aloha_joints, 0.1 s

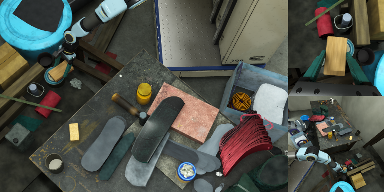R joints 55 85 -25 62 80 25 107, 471 -807 123, 27 -34 -90, -78 -63 0, 60. Torso joints 418. Camera 1371 -569 1938, -38 8 -92, 6 100 6
[0.957, 1.491, -0.438, 1.083, 1.394, 0.440, 1.873, 0.75, 0.418]

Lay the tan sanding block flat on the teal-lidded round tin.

[0.987, 1.600, -0.504, 0.893, 1.321, 0.497, 2.020, 0.63, 0.418]
